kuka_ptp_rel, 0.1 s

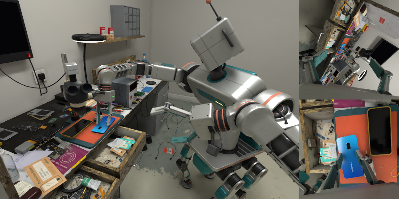R joints 133 34 -89 77 -112 97 141, 793 -203 140, 16 21 -97, 80 -60 0, 48. L joints 94 63 -28 127 -110 72 100, 650 202 327, 57 -70 -43, 54 -8 84, 144. Torso joints 75. Camera 894 608 654, -39 -82 -43, -91 41 3

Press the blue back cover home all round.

R: PTP_REL {A1 -0.47, A2 -0.52, A3 0.52, A4 -0.65, A5 0.11, A6 -0.77, A7 0.21}
L: PTP_REL {A1 1.07, A2 -3.11, A3 -2.38, A4 -0.42, A5 -2.45, A6 -0.43, A7 -1.43}
L: GRIP(117.0)
